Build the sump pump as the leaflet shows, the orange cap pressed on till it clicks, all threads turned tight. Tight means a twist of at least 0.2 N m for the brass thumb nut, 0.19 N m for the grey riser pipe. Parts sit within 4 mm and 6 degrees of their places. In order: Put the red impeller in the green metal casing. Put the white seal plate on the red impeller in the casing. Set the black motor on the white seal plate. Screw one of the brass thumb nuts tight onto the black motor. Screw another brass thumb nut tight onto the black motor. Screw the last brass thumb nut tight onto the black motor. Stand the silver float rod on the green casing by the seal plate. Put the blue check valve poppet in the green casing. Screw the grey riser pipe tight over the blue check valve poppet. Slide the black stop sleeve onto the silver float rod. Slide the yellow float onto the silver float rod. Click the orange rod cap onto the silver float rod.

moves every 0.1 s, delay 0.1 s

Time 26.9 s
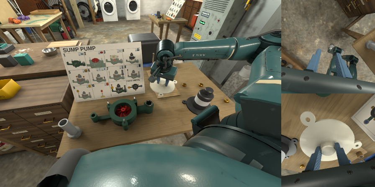C547 R527594358513595528411499545035e594533328 L377557249500600500567500574036e377530178 E469547

R455497469500489500500e461493522
R454497471500489500500e457492521
R453497473500489501500e453491518
R452497474499489501500e449492515
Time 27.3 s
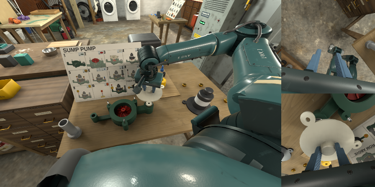C547 R508593344508595530404499529035e578530337 L377557249500600500567500574036e377530178 E469547

R452496475500489500500
R453497474500489500500
R456498477500490501500
R467503483500492501500
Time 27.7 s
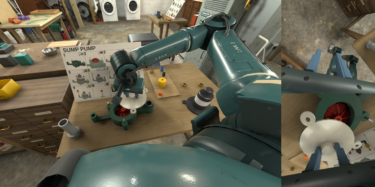C547 R488591332503595530401499513035e555526343 L377557249500600500567500574036e377530178 E469547

R479508489500493500500
R491507495
hold
R500500500
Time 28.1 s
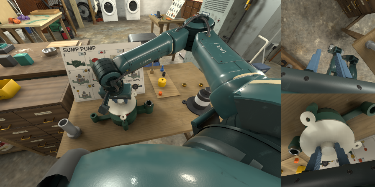C547 R478593327500595531400499504035e544528343 L377557249500600500567500574036e377530178 E469547

hold
R500501500
R501504499499499500500
R501507499
R501507500
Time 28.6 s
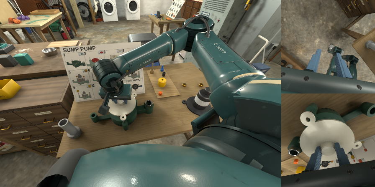C547 R478594327500595530400499503035e544528343 L377557249500600500567500574036e377530178 E469547

R500507500
R500509500
R500512500
R500515500
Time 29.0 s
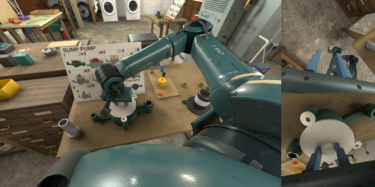C547 R478598327500596530400499503035e544530343 L377557249500600500567500574036e377530178 E469547

R500516500
R500513500
R500509499
R500504500e499499500
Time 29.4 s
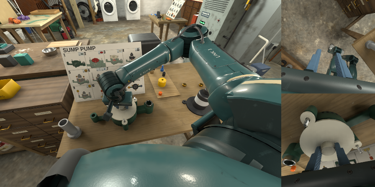C547 R478605327500596530400499503035e543534344 L377557249500600500567500574036e377530178 E469547

hold
hold
hold
R500502500499500500515
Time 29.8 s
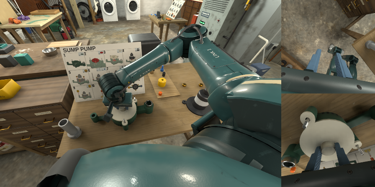C547 R478605327500595530400499503035e542533344 L377557249500600500567500574036e377530178 E469547

hold
hold
hold
R501499500
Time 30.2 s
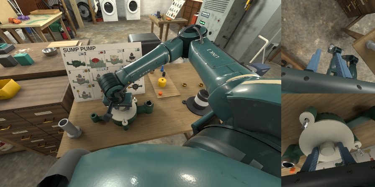C547 R477606327500596529400499503050e543534344 L377557249500600500567500574036e378530178 E469547

R501487500
R504473501500500500514
R519472503499501500500
R536479505497502500500
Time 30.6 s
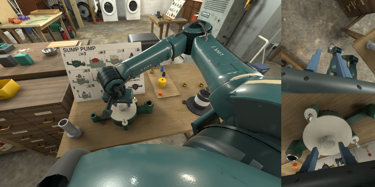C547 R479598327500596529400499503057e544531344 L377557249500600500567500574036e378530178 E469547

R548485506496502500500
R552489507495502500500
R553490507495503500500
R553490507496503500500
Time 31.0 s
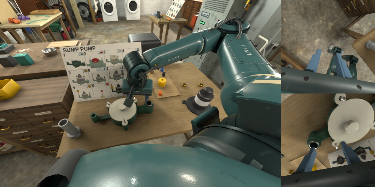C547 R500592330500597523400498506064e568529341 L377557249500600500567500574036e377530178 E469547

R553490507496503500500
R553490507495502500500
R553490507495502500500
R553490507496503499500
